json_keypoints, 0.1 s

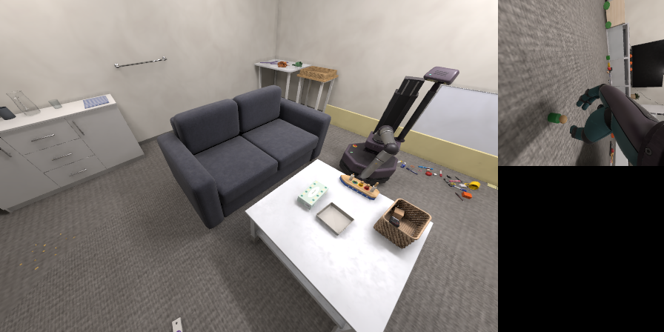R 588 128 108, 57 10 -82, -17 99 0, 41, tips 15 19 124, 23 75 126, 6 75 125, -10 40 66, -22 39 60. Base. Camera 2005 -128 1475, -57 -48 -67, -62 78 -3
{"arm": {"points": [520.3, 115.9, 205.9, 593.3, 97.7, 107.5, 582.9, 158.1, 107.8], "thumb": [15.1, 18.6, 124.3], "index": [23.4, 74.8, 125.8], "middle": [6.5, 75.1, 125.2], "ring": [-10.2, 40.3, 65.8], "little": [-21.5, 39.2, 59.8]}, "base": [0.0, 0.0, 0.000]}

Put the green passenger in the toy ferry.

{"arm": {"points": [522.7, 116.7, 200.5, 595.5, 99.1, 102.1, 585.4, 158.2, 102.3], "thumb": [15.1, 20.6, 124.3], "index": [23.4, 72.8, 125.8], "middle": [6.4, 73.1, 125.2], "ring": [-10.2, 40.2, 65.8], "little": [-21.4, 39.4, 59.5]}}
